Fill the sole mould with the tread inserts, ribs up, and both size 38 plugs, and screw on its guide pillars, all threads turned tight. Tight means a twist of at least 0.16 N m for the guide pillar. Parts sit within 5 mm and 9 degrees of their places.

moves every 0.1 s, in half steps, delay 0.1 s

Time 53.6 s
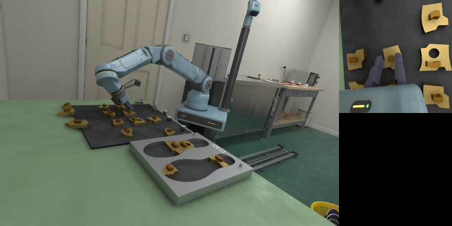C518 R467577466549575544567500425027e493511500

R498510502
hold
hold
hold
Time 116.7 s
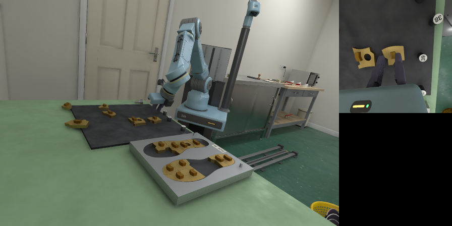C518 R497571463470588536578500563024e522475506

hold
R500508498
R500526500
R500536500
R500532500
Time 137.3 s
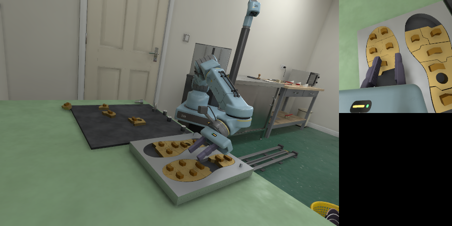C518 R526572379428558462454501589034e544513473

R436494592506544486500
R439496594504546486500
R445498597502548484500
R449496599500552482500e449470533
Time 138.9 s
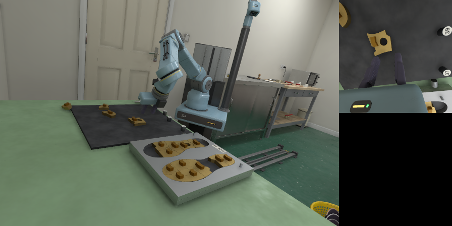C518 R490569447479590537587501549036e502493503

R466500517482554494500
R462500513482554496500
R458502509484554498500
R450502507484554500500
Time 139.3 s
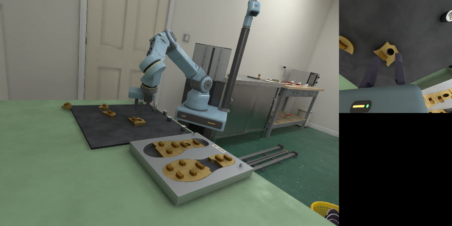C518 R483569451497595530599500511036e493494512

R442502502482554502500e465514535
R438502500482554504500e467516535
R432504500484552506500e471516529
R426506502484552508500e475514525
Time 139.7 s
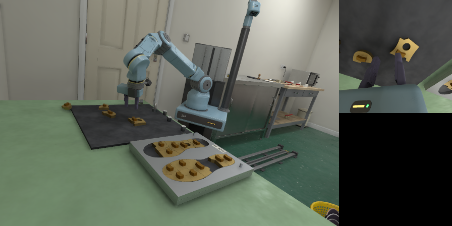C518 R471570451505598517595500470036e486497519

R418506504484554510500e477514525
R418506506486552510500e479516521
R432508506490540508500e484516514
R452510507494528506500e488514508
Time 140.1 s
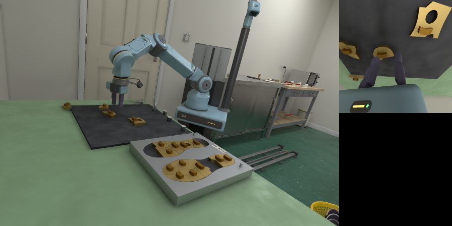C518 R454571452503600503576500435036e481500524

R474506503
R492502502500504502500
hold
hold
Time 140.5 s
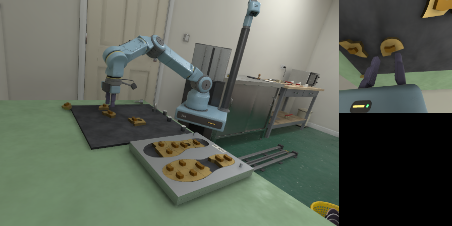C518 R447573453500600500567500426036e479502525

hold
hold
R502500498
hold
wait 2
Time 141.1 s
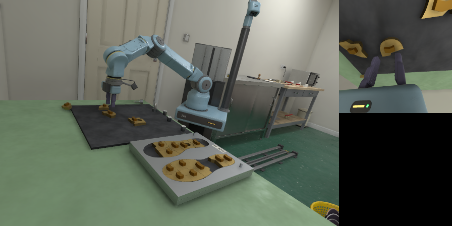C518 R448573453500600500567500426036e479502525

R502518500
R502536500
R500538500502500502500
R500528502
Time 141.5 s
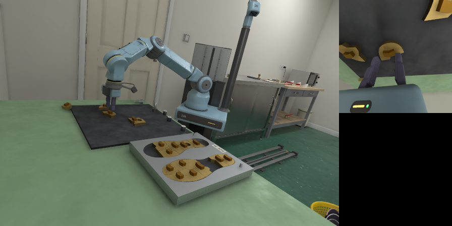C518 R448576453500600500567500426036e479504525

R500516502500500500500
R498510502
hold
hold
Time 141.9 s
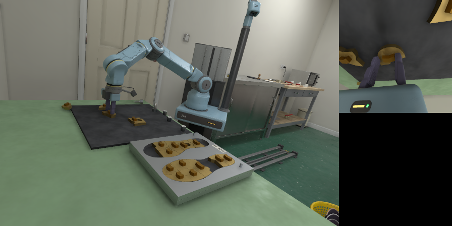C518 R448581453500600501567501426036e478506524

R500500500500500500464
hold
hold
hold
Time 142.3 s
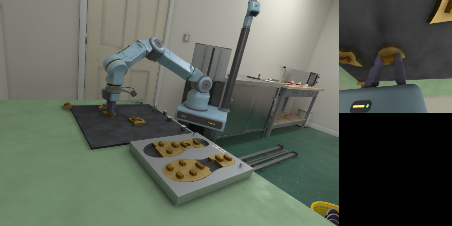C518 R448581453500600501567501426025e478506524

hold
hold
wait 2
R500474500
R506450498
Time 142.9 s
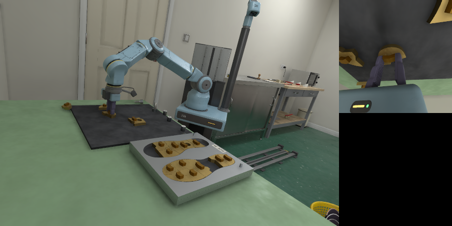C518 R448581453500600501567501426025e478506524

R534444487e518466498
R567454472500502500500e522466491
R587466460500504500500e528468483
R595478459500504500500e531472475
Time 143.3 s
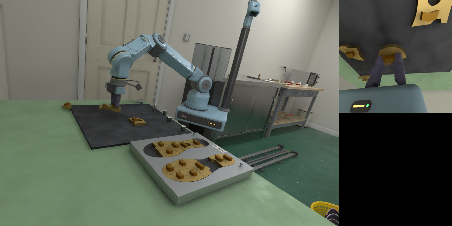C518 R453572451500600501567501426025e482499524

R599488457500504500500e531478471
R599490459500504500500e533482469
R597492459e533486467
R599494459500504498500
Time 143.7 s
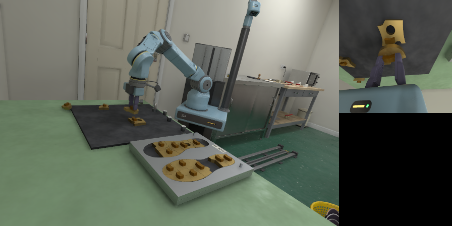C518 R476568441499600500564501423025e489494518

R597496459
R595498459500504500500
R597498457e539500457
R599500459500504500500e539504457
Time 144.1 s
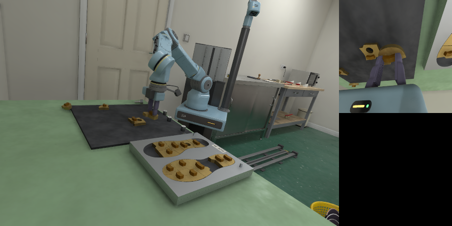C518 R497567432500600500562500422025e497492509

R597502459500504500500e541508455
R597502459500504500500
R597504459
R597508459500504500500
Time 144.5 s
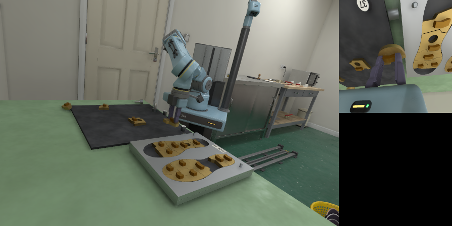C518 R519568423500600500560501420025e506494500

R595512459e551522451
R591516460500504498500
R571520470
R545522481
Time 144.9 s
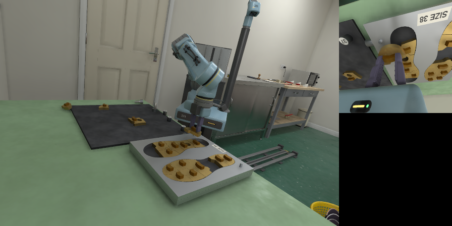C518 R539570414500600500558500418025e518498489

R518512492
hold
R500498502
hold
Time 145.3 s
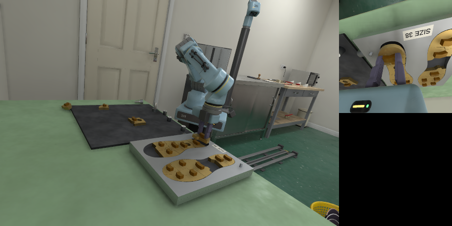C518 R545573411500600500557500418025e521500486

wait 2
R500500500500502502500
R500506498500502504500
R502508498
R500510500
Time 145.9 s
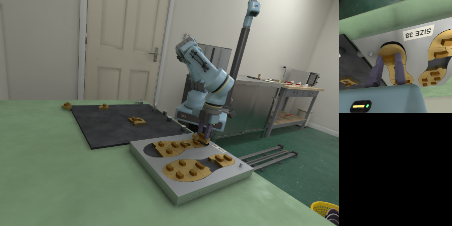C518 R545574411499600500557501418025e522500486

R500508500
R500508500
R500508500
R498510500
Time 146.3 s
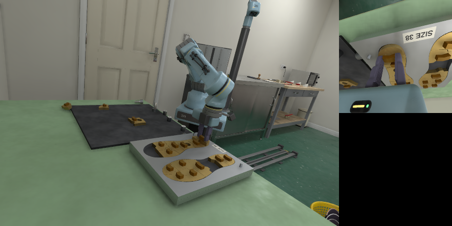C518 R546576411499600500557501418025e522501485

R500510500
R500508500
R500506500
hold
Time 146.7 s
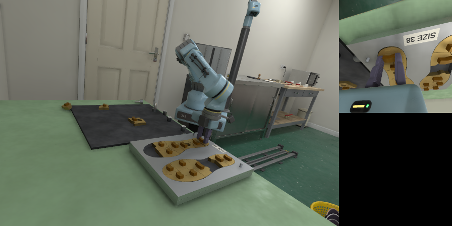C518 R545579411499600500557501418025e522502484

hold
R500502500500500500510
R500502500500500500507
hold
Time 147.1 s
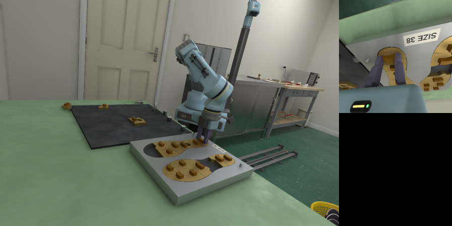C518 R545579411499600500557501418031e522503484

hold
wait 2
R502490498
R502478498
R486468514502506498500
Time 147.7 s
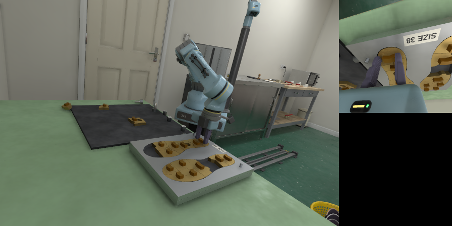C518 R546578411499600500557501418033e522502484

R457464543504518494500e455470541
R432470564504528490491
R422480572504532488500
R422488572506534486500
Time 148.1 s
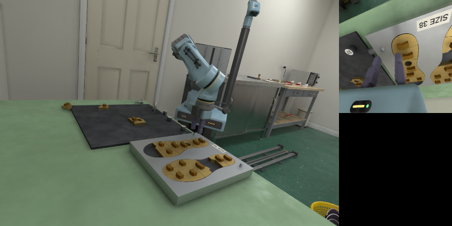C518 R537572419503600502546501411030e514496492

R420490572506536486500e430482572
R416492570504536486500
R414494568502536484500
R416496564502536484500
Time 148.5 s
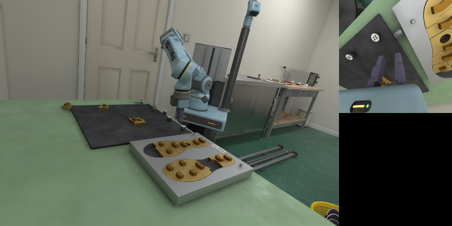C518 R520569434514599504521501402024e499491508

R412496562500538484500e444498577
R412496558500538484500e446506577
R408498556498538484500e452508575
R407500550498538484500e456512573
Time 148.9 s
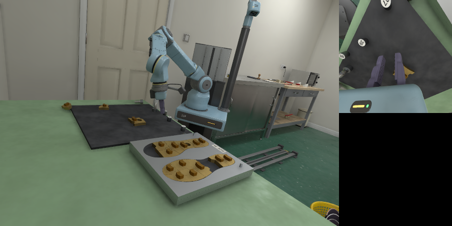C518 R501568448526597498493500400024e487490525

R405500547496538484500e458516569
R401502543494536486500e462520565
R401500541494536488500e466524561
R401502537494536486500
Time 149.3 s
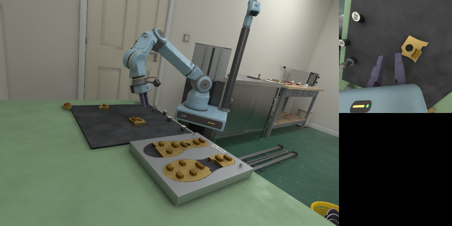C518 R480568458535593487465500406024e478493540

R397502535492536486500
R397504533492534488500
R397504531492534490500e475538539
R397506529490534490500e473544533
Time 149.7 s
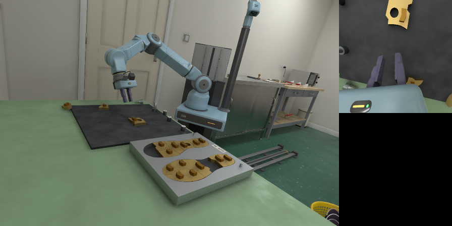C518 R458569466539588472441500419024e472500550

R393508529490534492500e477544527
R407510526492528494500e482542518
R434512516494520496500
R460508509496512498500
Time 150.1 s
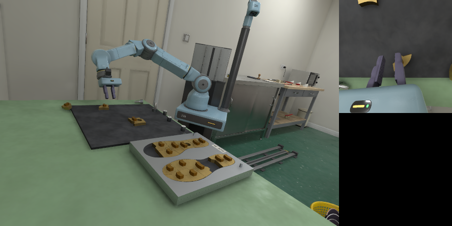C518 R436570472536583458424500435024e467509556

R484504504
hold
R502500500500500500500
hold
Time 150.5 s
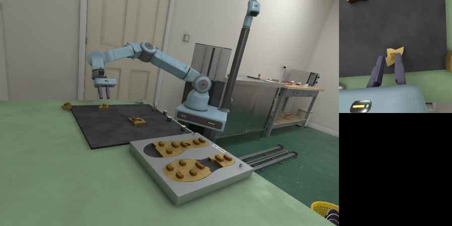C518 R431572473535582454420500440024e466512556

R500510500
R502528498500500502500
R504538498
R504532500
R502522500
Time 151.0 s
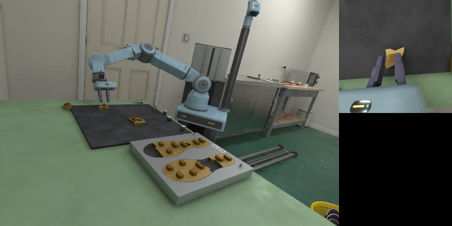C518 R431576473534582454420499440024e465514557

R500512500
R500506500
hold
hold
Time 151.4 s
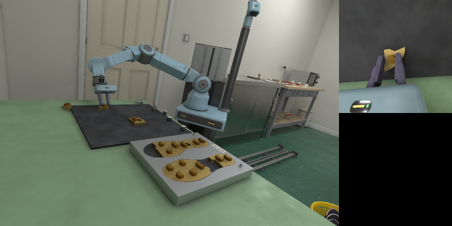C518 R432580473534582454420499440024e464516557

R500500502500500500476
hold
R500500500
hold
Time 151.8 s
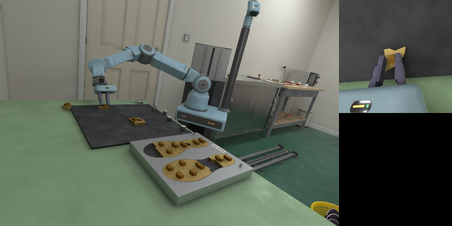C518 R432580473534582454420499440016e464516557

hold
hold
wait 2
R500486500
R504472494
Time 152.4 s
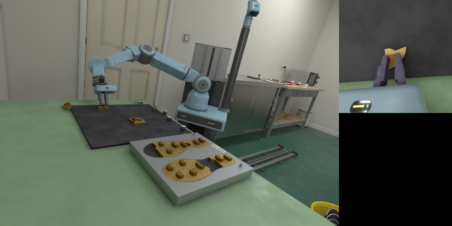C518 R432580473534582454420499440014e464516557

R523462467e508480484
R546462437e511478468
R558470420e513480454
R562480416
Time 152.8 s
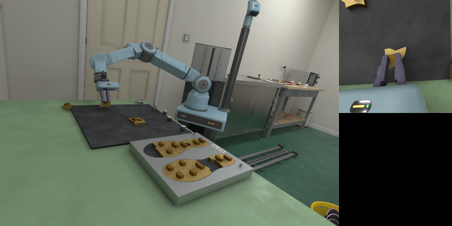C518 R437573466534582454420499440014e466512553

R564490414
R564490414500502498500
R562492414
R562494414e520504436
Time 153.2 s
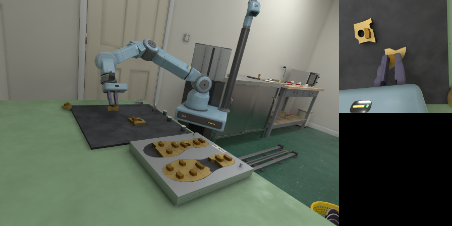C518 R450570448534582454420500440014e470509541

R564496412e522508435
R562498414
R562498414
R564498414
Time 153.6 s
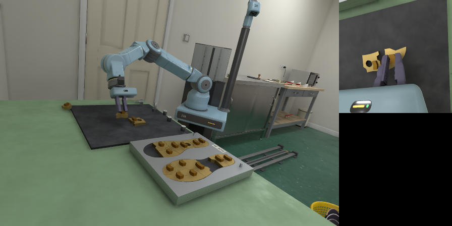C518 R464569429534582454420500440014e475510526

R564500412500502500500
R562502414
R562502414e544530425
R562502416
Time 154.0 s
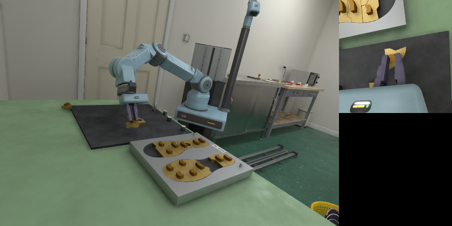C518 R478570409534582454419500441014e485512509

R562506414500502498500
R560508418
R546510435
R531510457
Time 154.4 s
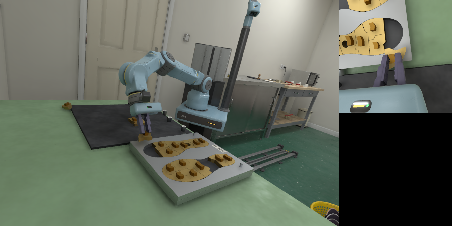C518 R492571391534582454419501441014e498521492

R515506480
R504502494
hold
hold
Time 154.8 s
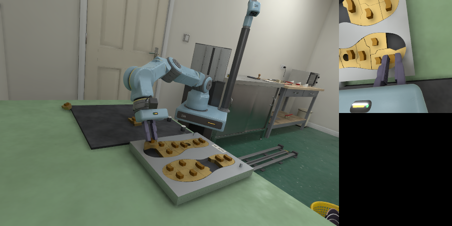C518 R496572385534582454419500442014e504526486

R500500500
R500504500
R502508498500498502500
R502508498
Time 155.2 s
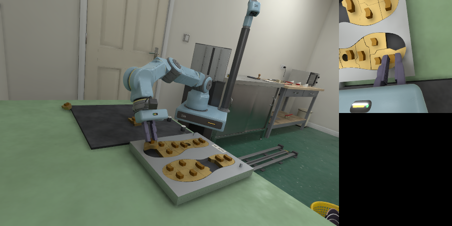C518 R496573385534582454419500441014e504526486

R500508500
R500510500
R500510500
R500508500
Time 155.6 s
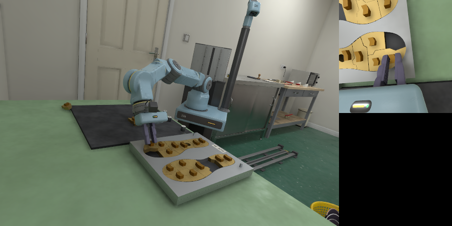C518 R496575384533582454419500441014e504527485

R500508502
R500510500
R500508500
R500504500
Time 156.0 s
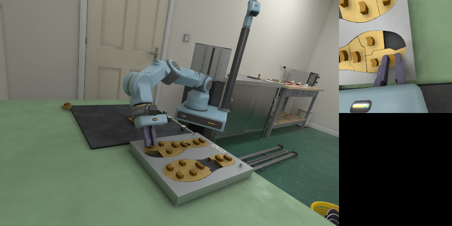C518 R496577384533582454419500441014e504528485

hold
hold
R500502500500498500510
R500502500500498500507
R500502500500500500500
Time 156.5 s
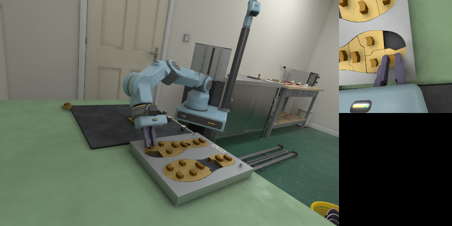C518 R496578384534582454420499440015e504529485

hold
hold
R498498498
R498490498
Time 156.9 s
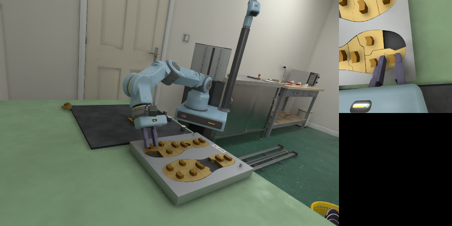C518 R496578384534582454420499440021e504529485

R498478498
R480470513500506500500
R443472537502518498500
R412478558502526496503
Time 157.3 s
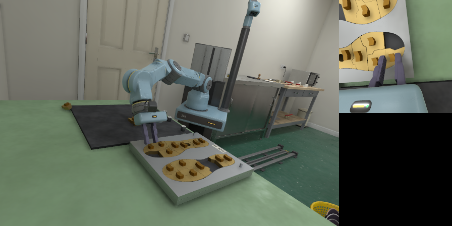C518 R495574385533582454419499442021e504527486

R408486564502528496500e434462570
R408492566502528496500e440470568
R408494566502528496500e448476563
R408496564502528496500
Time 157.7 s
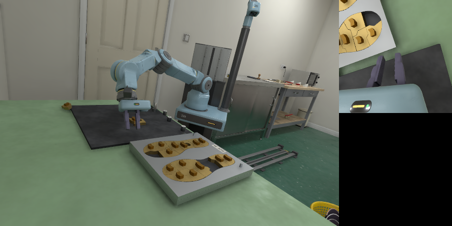C518 R475571398525582449409503460024e490518500

R406496566502528496500
R408498566500528496500
R410500564500528496500
R408500566502528496500
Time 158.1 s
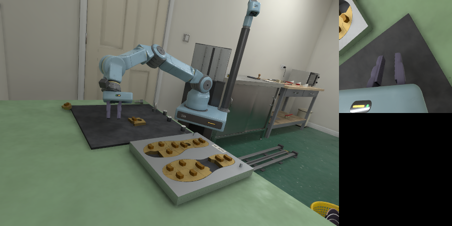C518 R455570412516582445402506480024e482514512

R408500568502528496500e471500547
R410500568500528496500
R408502568500526496500
R410500568500526496500
